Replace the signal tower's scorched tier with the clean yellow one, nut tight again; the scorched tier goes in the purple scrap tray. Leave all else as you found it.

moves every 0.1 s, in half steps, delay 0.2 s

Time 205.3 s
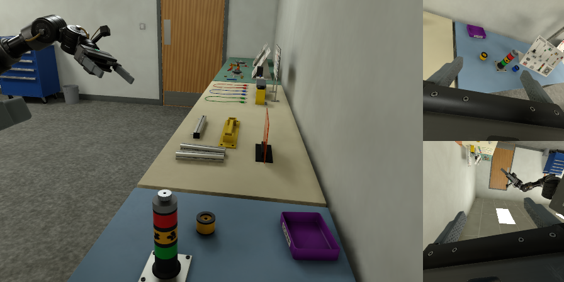C523 R444525319508507599407535505110e396558219 L434542472573541445453471416110e324538499

hold
R500488502500504502500
R499470506499512506500
R500446510495520511500
R499428514493528515500
R500416516492532517500
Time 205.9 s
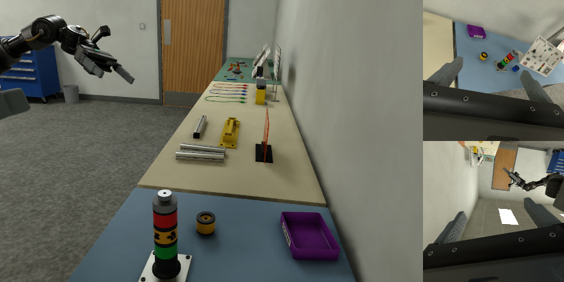C523 R444520319514509599406532511110e397554219 L434542472573541445453471416110e324538499

R498410518492534517500
R498412516494534519500
R498412516492534519500
R498420520492534519500
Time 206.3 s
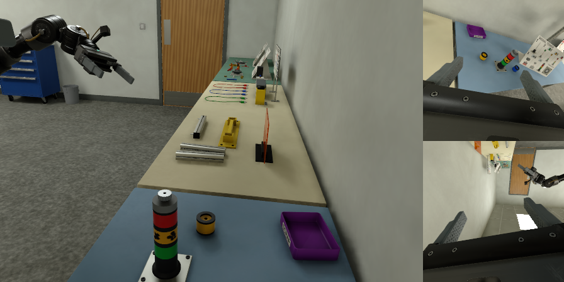C523 R444503323534517593407522530110e403537220 L434542472573541445453471416110e324538499

R494426527492534519500
R487450540492534519500
R479474555492534517500e505364550
R479510555492534519500e490370545
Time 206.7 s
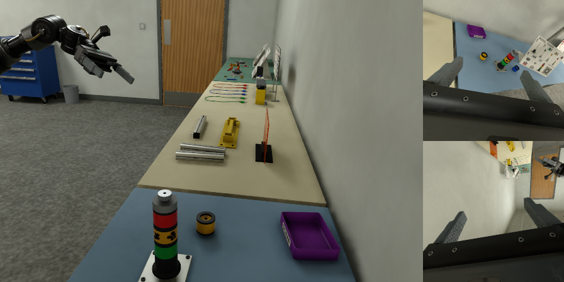C523 R443489328551527582414512550110e407511226 L434542472573541445453471416110e324538499

R484540542492534519500e477382538
R493566521492534519500e472400533
R500584502492534519500e473416531
R502594492494534519500e476424535
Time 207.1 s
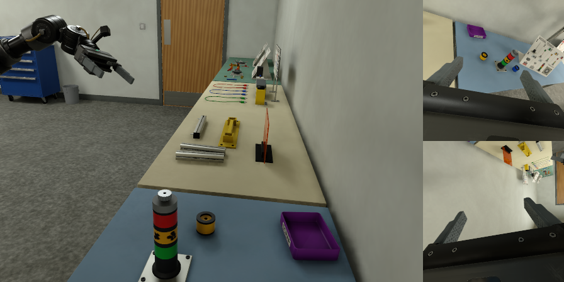C523 R439495337564538567427506568110e404488234 L434542472573541445453471416110e324538499

R502598490494534519500e477422548
R502596492492534519500e480422563
R501592494492532519500e481424576
R499582494492528517500e482432578
